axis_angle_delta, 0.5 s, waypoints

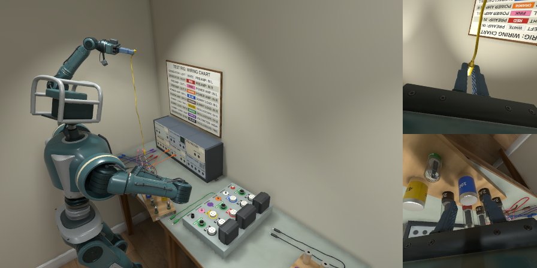R 320 8 890, 35 36 -86, -71 71 1, 52. L 439 223 1604, 79 -56 -23, 58 82 0, 10. Base. Camera -137 -1056 1779, 56 70 -44, 77 -64 -2

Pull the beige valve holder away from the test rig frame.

right position: 2.3 -3.8 6.5; rotation: -0.14 0.14 -0.98 5.0; gripper: 4.1
left position: 0.0 0.0 0.0; gripper: 0.0
